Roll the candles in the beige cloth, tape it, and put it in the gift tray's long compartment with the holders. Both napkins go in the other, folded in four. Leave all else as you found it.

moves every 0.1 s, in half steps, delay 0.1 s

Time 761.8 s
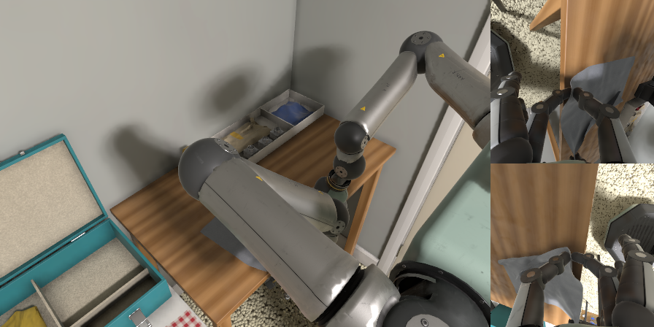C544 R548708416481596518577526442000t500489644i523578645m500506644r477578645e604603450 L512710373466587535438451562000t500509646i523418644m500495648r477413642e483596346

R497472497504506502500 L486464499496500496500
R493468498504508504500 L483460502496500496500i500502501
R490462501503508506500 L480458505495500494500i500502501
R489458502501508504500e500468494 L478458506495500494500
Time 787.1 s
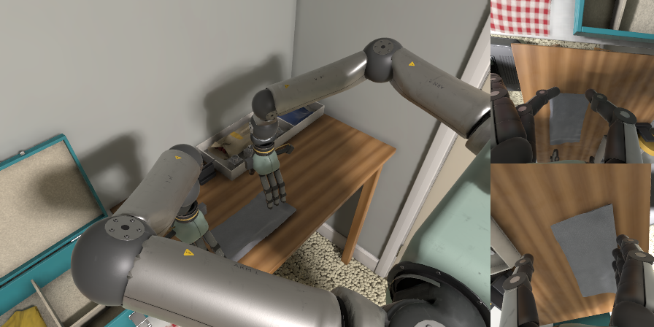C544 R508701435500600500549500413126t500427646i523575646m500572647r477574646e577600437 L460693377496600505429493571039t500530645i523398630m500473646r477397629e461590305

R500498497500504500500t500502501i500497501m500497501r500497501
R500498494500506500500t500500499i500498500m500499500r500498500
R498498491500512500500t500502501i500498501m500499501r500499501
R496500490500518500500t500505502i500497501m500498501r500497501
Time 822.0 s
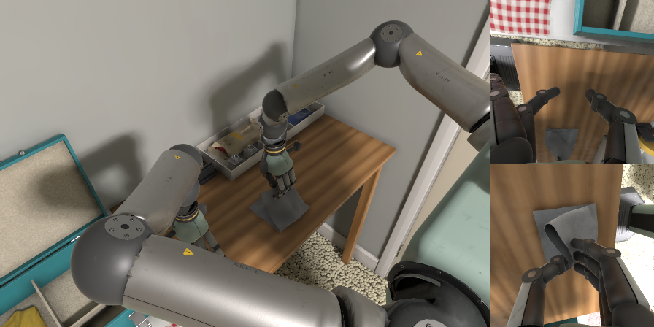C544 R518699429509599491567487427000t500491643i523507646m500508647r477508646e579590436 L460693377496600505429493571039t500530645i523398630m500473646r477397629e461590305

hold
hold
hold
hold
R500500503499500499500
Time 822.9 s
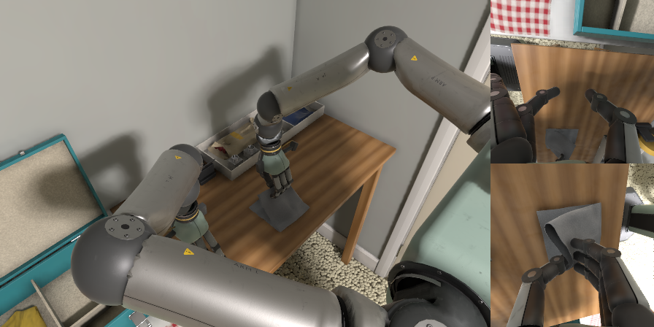C544 R516701431511599489566484427000t500491643i523507646m500508647r477508646e576593435 L460693377496600505429493571039t500530645i523398630m500473646r477397629e461590305

R488512516496500498500
R491514516497500497500
R492512515497500497500
R492512510497500497500
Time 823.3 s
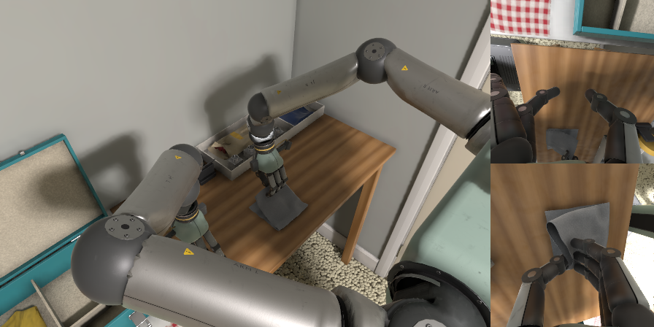C544 R514704435513598486566481427000t500491643i523507646m500508647r477508646e571598432 L460693377496600505429493571039t500530645i523398630m500473646r477397629e461590305

R494512508
R494514508499500499500e478534485
R497516508e481538485
R498514507499502499500
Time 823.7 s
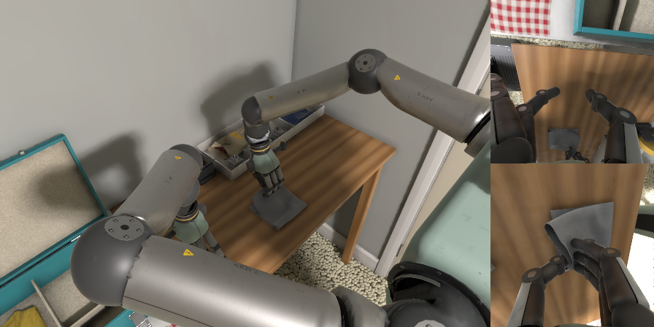C544 R511708437516597484566478428000t500491643i523507646m500508647r477508646e567603430 L460693377496600505429493571039t500530645i523398630m500473646r477397629e461590305

R498512504499500499500
R500508503
R501504501
R503502500
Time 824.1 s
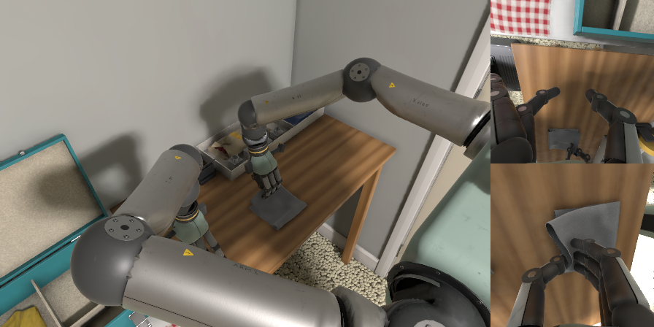C544 R510710438517597483565476428000t500491643i523507646m500508647r477508646e565607427 L460693377496600505429493571039t500530645i523398630m500473646r477397629e461590305

hold
hold
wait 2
R504500499
R504502499
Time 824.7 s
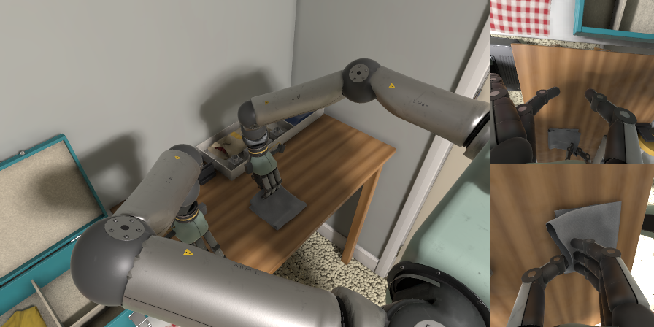C544 R510711438516597483565477428000t500491643i523507646m500508647r477508646e564608427 L460693377496600505429493571039t500530645i523398630m500473646r477397629e461590305

R504506496
R506510495501500501500
R509512495
R507512496503500503500
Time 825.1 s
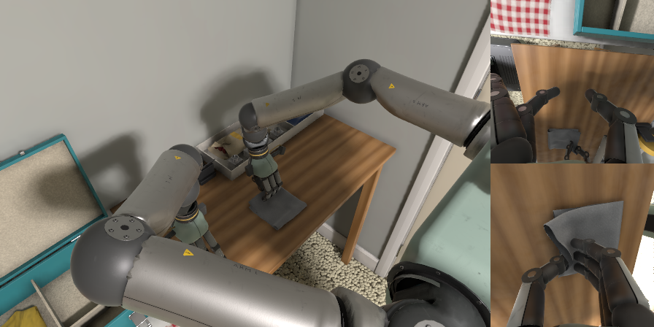C544 R511712438516597484565477428000t500491643i523507646m500508647r477508646e565608428 L460693377496600505429493571039t500530645i523398630m500473646r477397629e461590305

R506512495
R507510496
R507508496501500501500
R506506497
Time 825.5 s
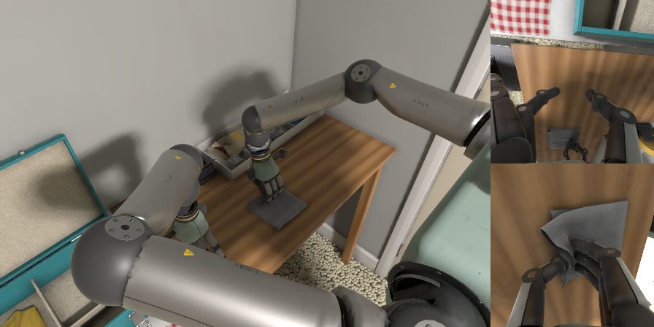C544 R511715437515598485566479428000t500491643i523507646m500508647r477508646e566609429 L460693377496600505429493571039t500530645i523398630m500473646r477397629e461590305

hold
hold
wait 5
R504498496501500501500t500501500m500499499r500501500
R504496496503500503500t500499501i500502501m500501500r500502501
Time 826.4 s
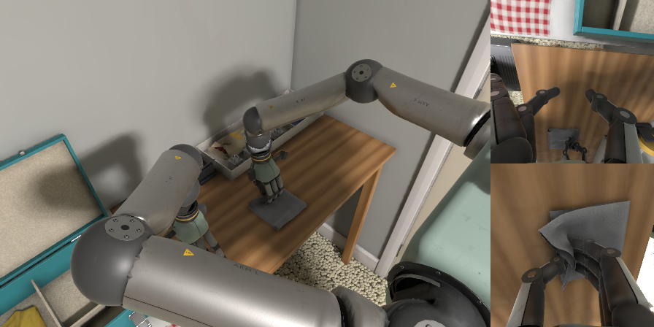C544 R512716437514598485566479427000t500491643i523507646m500508647r477508646e567610430 L460693377496600505429493571039t500530645i523398630m500473646r477397629e461590305

R506496497503500503500t500493501i500507501m500506500r500506501
R506496495503500503500t500496501i500505501m500503500r500503501
R504496496504500504500t500493501i500507500m500505500r500505500
Rt500498500i500502500m500501500r500501500
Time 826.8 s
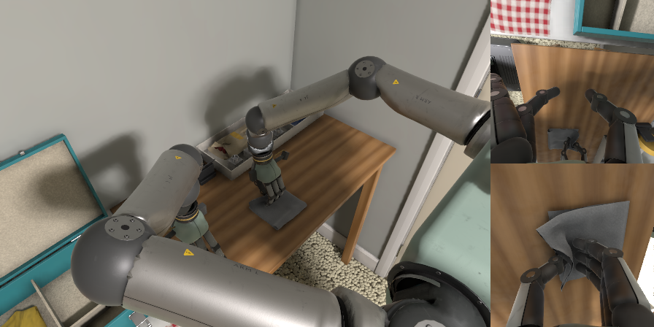C544 R512716436513598487566482427007t500487644i523511647m500512646r477512647e569608432 L460693377496600505429493571039t500530645i523398630m500473646r477397629e461590305

R501496501503500503500t500495500i500505500m500504500r500504500
R501496501503500503500t500498500i500502500m500502500r500502500
R501498501503500503500t500495500i500505500m500505500r500505500
R500498503503500503500t500498500i500501500m500502500r500502500
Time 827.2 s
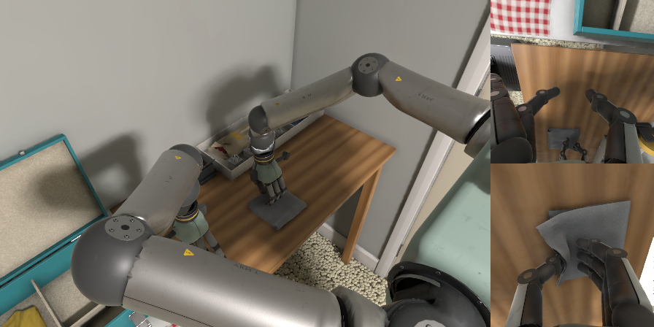C544 R512715437510599490566485427014t500483645i523515647m500515646r477515646e571607433 L460693377496600505429493571039t500530645i523398630m500473646r477397629e461590305

R500498503503500503500t500495500i500504500m500505500r500505500
R500498503503500503500t500498500i500502500m500502500r500502500
R499498501503500503500t500495500i500505500m500505500r500505500
R499498501503500503500t500498500i500502500m500502500r500501500
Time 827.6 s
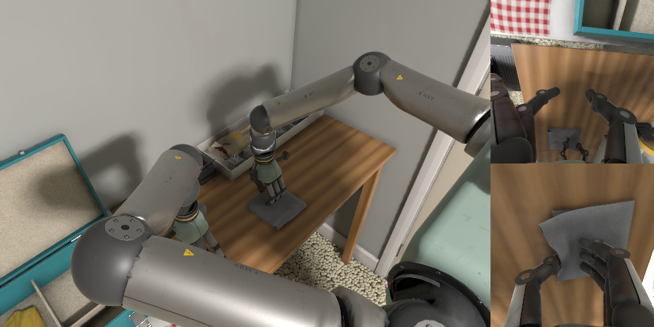C544 R511715437508599491567488426022t500480645i523519647m500519647r477519646e572607434 L460693377496600505429493571039t500530645i523398630m500473646r477397629e461590305

R501498501t500495500i500505500m500504500r500504500
R501498501501500501500t500498500i500502500m500501500r500502500
R500498503t500495500i500505500m500504500r500505500
R501498501501500501500t500498500i500501500m500502500r500502500
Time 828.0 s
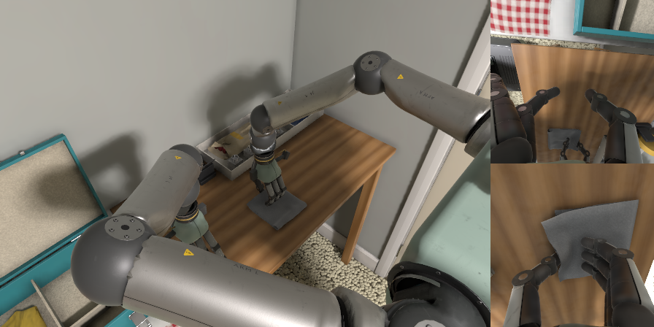C544 R511715438507599493567490426028t500477645i523522647m500522647r477522647e572607434 L460693377496600505429493571039t500530645i523398630m500473646r477397629e461590305

R503498500t500495500i500504500m500505500r500504500
R501498499501500501500t500493500i500506500m500507500r500507500
R501498499t500492500i500508500m500508500r500508500
hold
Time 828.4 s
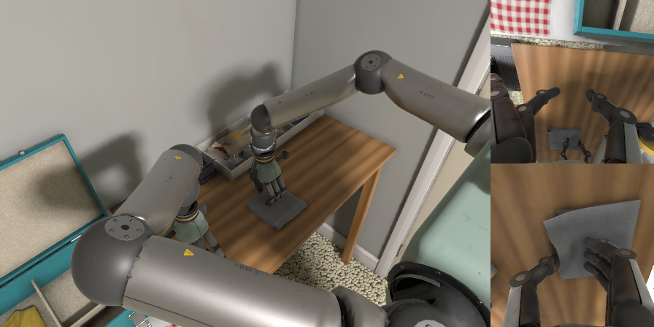C544 R510715438506600494567491426035t500473645i523525647m500525647r477525647e572607435 L460693377496600505429493571039t500530645i523398630m500473646r477397629e461590305

Ri500504500
Rm500502500
Rr500501500
hold
R504498499
R506498497
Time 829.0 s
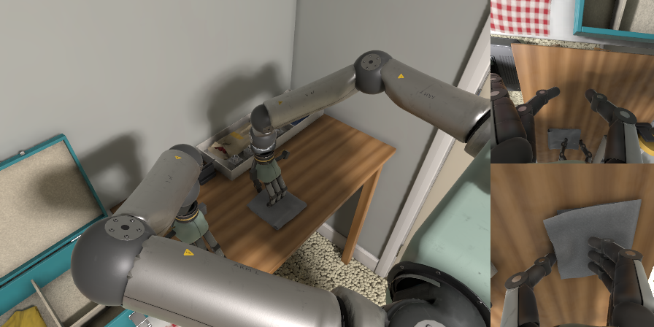C544 R510715438506600494567491426049t500466645i523533647m500533647r477533647e572607435 L460693377496600505429493571039t500530645i523398630m500473646r477397629e461590305

R507498496
R510500493
R512500492499500499500
R510500491
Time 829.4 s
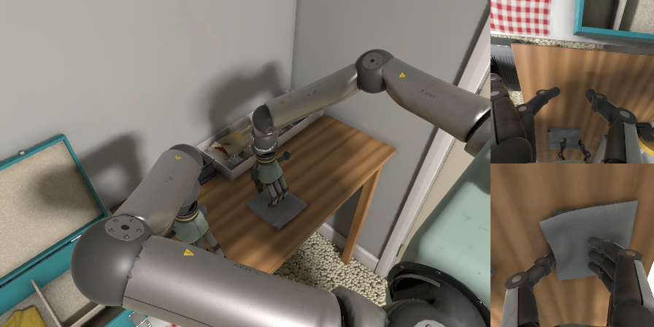C544 R512715437506600494567491426049t500466645i523533647m500533647r477533647e573606435 L460693377496600505429493571039t500530645i523398630m500473646r477397629e461590305

R510500491
R510498493
R509498495499500499500
R506498495
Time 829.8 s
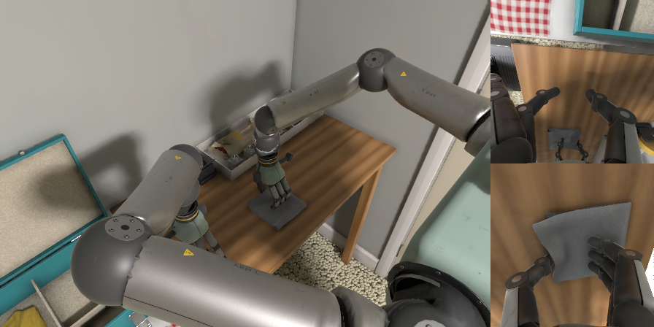C544 R513715436507600493567491426049t500466645i523533647m500533647r477533647e574606436 L460693377496600505429493571039t500530645i523398630m500473646r477397629e461590305

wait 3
Rt500501500i500499500m500499500r500499500
Rt500504500i500498500m500498500r500498500
Rt500503500i500497500m500497500r500497500
R504500499499500499500i500499500m500499500r500499500
Rt500504499i500497499m500497499r500497499
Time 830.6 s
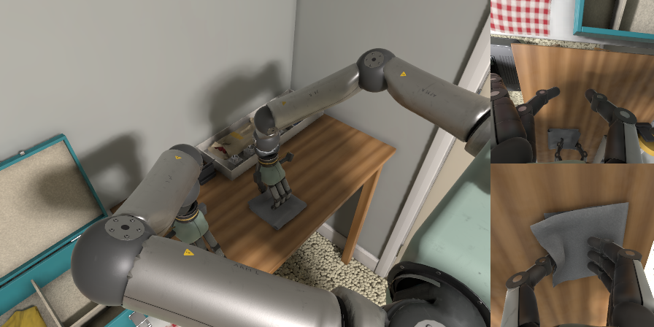C544 R514715436507599493567490426047t500467645i523532647m500532647r477532647e574606436 L460693377496600505429493571039t500530645i523398630m500473646r477397629e461590305

R503498497497498500500t500503500i500497500m500497500r500497500
R501498499497498500500t500505500i500495500m500495500r500495500
hold
Rt500504500i500495500m500495500r500495500
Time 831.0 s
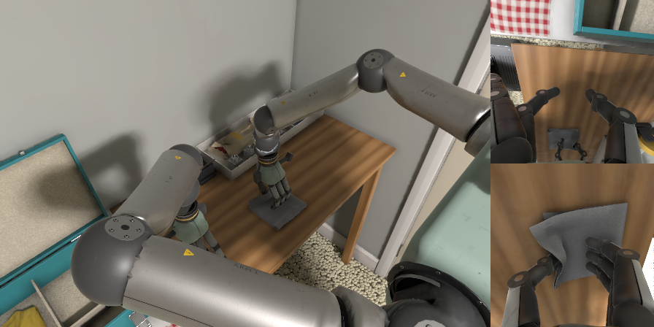C544 R514715435508599491567488427040t500471645i523528646m500528646r477528646e574606436 L460693377496600505429493571039t500530645i523398630m500473646r477397629e461590305

R503500497i500499500m500499500r500499500
R503504497501500501500t500501500i500499500m500499500r500499500
R501506499504500504500t500501500i500499500
R503506500507500505500t500504500i500498500m500498500r500498500
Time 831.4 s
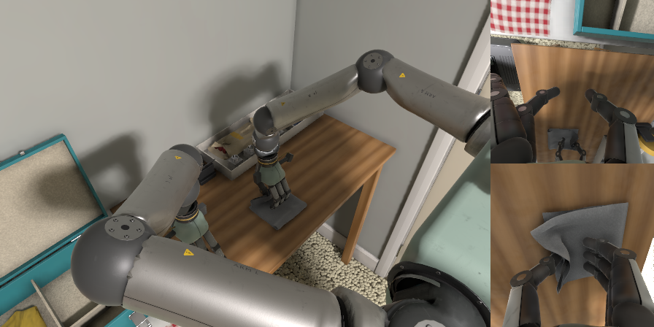C544 R514716435508599491567488427033t500474645i523525646m500525646r477525646e574607436 L460693377496600505429493571039t500530645i523398630m500473646r477397629e461590305

R503504500507500505500t500501500i500499500m500499500r500499500
R503504500t500503500i500498500m500498500r500498500
R504504499501500501500t500496500i500502500m500502500r500502500
Rm500502500r500502500
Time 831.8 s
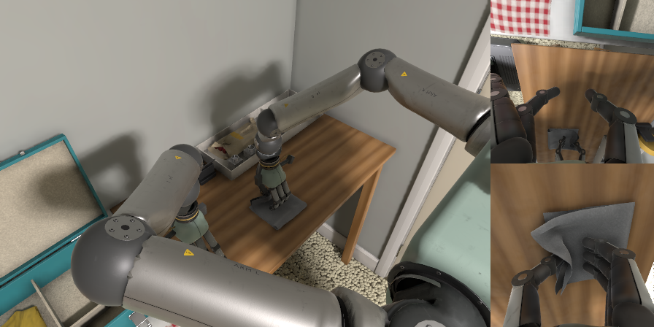C544 R514717435505600495568493427030t500476644i523523646m500524646r477524646e575607437 L460693377496600505429493571039t500530645i523398630m500473646r477397629e461590305

R506502497t500495501i500502500m500501500
R507502496500500500500t500493501i500503500m500503500r500503500
R507502493t500493501i500502500m500502500r500502500
R507502493501498501500t500491501i500504500m500504500r500503500
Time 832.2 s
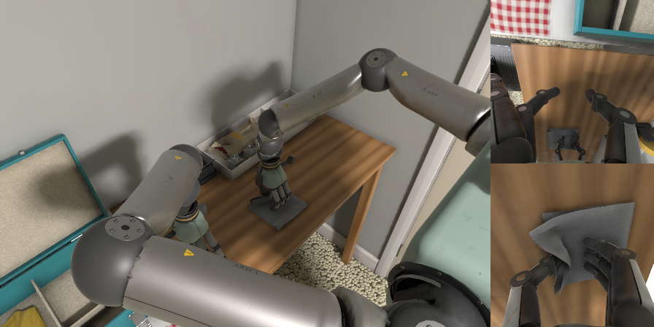C544 R514717435504600496568494427033t500475644i523525646m500525646r477525646e576607437 L460693377496600505429493571039t500530645i523398630m500473646r477397629e461590305

R507502496i500502500m500502500r500501500
R507502496t500491501i500504500m500504500r500504500
R507502496500500500500i500502500m500502500r500502500
R507502496t500491501i500504500m500504500r500505500
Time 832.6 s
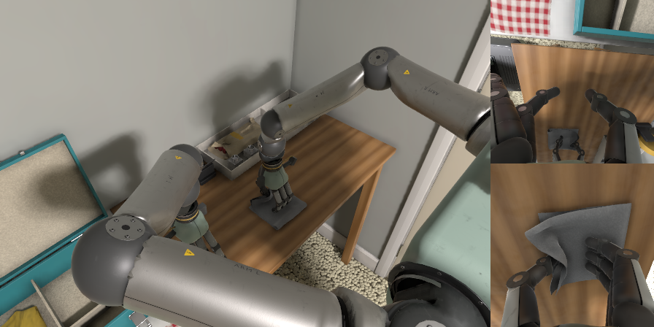C544 R515717434503600497568495427043t500468645i523529647m500529647r477528647e577606438 L460693377496600505429493571039t500530645i523398630m500473646r477397629e461590305

R507502496500500500500m500502500r500503500
Rt500491500i500504500m500504500r500504500
R504502499500500500500r500503500
R504504499
